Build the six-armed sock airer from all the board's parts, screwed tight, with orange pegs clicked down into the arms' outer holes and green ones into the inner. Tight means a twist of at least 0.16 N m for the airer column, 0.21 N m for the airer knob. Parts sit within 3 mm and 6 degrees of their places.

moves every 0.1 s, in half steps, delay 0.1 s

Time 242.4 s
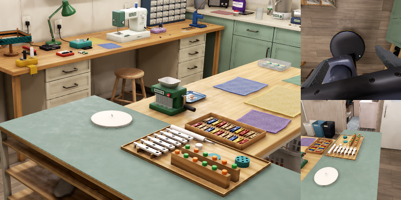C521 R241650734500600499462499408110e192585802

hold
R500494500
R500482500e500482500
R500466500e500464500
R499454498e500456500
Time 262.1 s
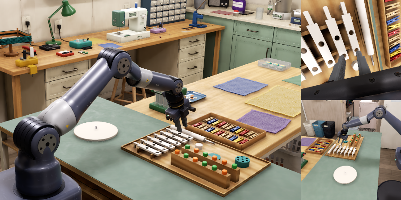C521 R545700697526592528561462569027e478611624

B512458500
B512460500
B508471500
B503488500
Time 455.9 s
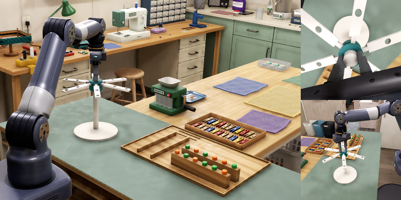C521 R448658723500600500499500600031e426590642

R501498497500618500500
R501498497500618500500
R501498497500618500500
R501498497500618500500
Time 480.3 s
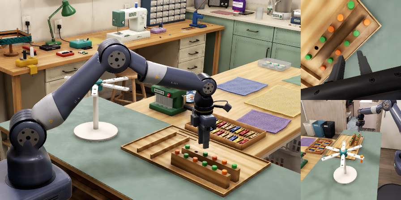C521 R563687621507600502529500404030e483605600

R565532465501518497500
R545524474501512497500
R528522485501506497500
R514522493
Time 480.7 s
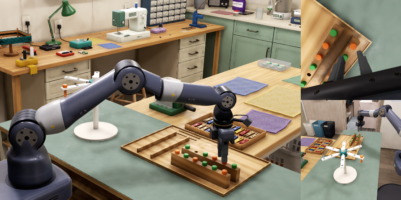C521 R576694614508600501517500401030e491617597

R505516497500502500500
R501508497
hold
hold
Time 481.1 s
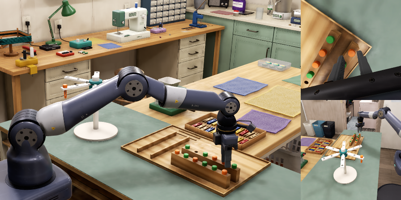C521 R578697613508600501516500401030e492620597

hold
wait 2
R494496501
hold
R496498502
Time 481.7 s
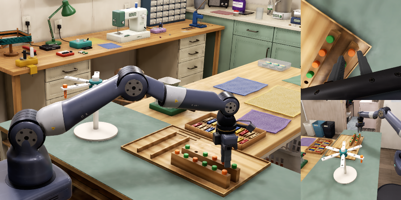C521 R577697613508600501516500401030e492619597

hold
hold
R496510497
R496524495
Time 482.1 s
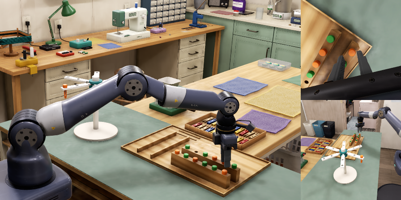C521 R577697613508600501516500401030e492619598

R496530497
R497528499
R499526498
R499522498
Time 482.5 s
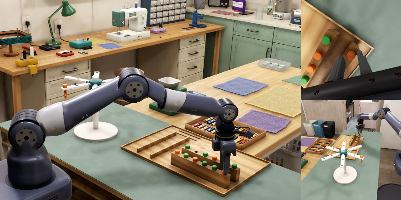C521 R577704613508600501516500401030e492621598

hold
hold
R497498499501500497483
hold
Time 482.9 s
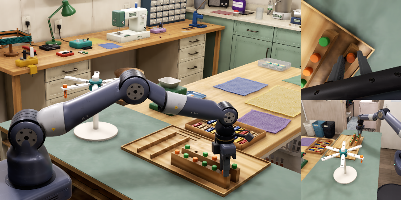C521 R577706613508600501516500401030e493622598

R497498499500500500500
hold
hold
hold
R498476501
